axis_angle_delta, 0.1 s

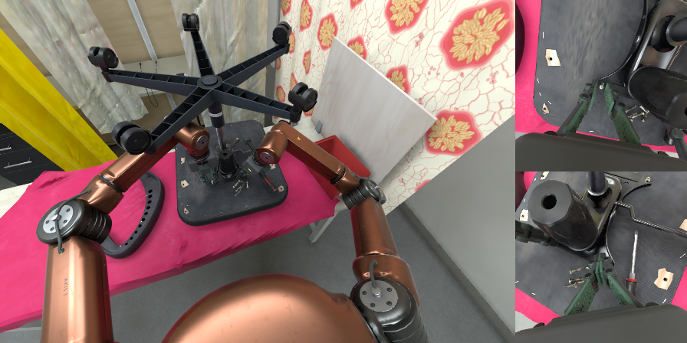R 656 -125 91, 39 27 -88, 57 -82 0, 0. L 660 11 96, 7 -3 -100, -3 -100 2, 20. Camera 174 -23 798, 54 -18 -82, -32 -95 0

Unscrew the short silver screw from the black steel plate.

right position: 0.0 0.0 -0.6; rotation: -0.65 0.75 -0.15 0.3; gripper: 0.0
left position: 0.0 0.0 -0.1; rotation: 0.08 -0.03 -1.00 35.1
